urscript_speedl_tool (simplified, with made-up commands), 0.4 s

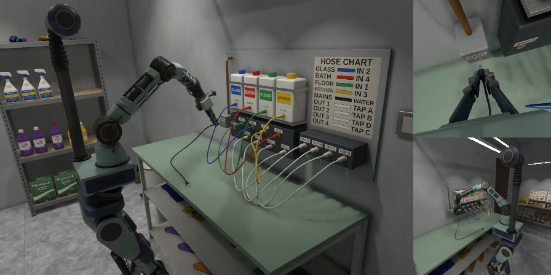R 23 470 1690, 40 88 25, 52 1 -86, 15. Base. Camera 700, -2 32 95, 100 6 0

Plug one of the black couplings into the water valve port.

speedl(in_tool([0.011, 0.000, 0.007, -0.01, 0.02, -0.01]), a=5)
rq_move(240)
set_base([0.000, 0.000, 0.000])
